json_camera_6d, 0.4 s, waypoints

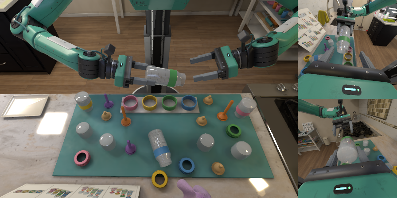R 10 -83 572, 98 13 15, -1 79 -62, 59. L 160 -104 570, -94 19 29, 4 -76 65, 84. Base. Camera 668, -2 -60 -80
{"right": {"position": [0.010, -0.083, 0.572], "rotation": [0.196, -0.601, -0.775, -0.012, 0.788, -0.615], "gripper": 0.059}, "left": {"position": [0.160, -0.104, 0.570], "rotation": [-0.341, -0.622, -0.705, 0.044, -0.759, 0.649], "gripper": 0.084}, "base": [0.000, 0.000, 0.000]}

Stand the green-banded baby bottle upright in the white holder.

{"right": {"position": [-0.005, -0.109, 0.569], "rotation": [-0.011, -0.601, -0.799, -0.009, 0.799, -0.601], "gripper": 0.050}, "left": {"position": [0.145, -0.107, 0.566], "rotation": [-0.081, -0.604, -0.793, 0.019, -0.796, 0.605], "gripper": 0.084}, "base": [0.000, 0.000, 0.000]}
